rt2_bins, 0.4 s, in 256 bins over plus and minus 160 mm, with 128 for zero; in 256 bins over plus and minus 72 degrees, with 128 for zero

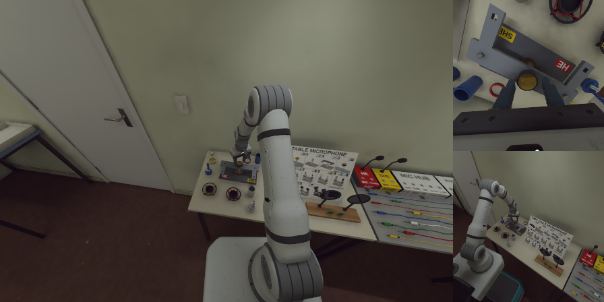R 605 75 127, 1 0 -100, -38 92 0, 47. Base. Camera 3 150 849, 69 0 -72, 1 -100 0

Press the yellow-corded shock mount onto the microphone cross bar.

0 108 155 140 128 128 153 138 128 128 128
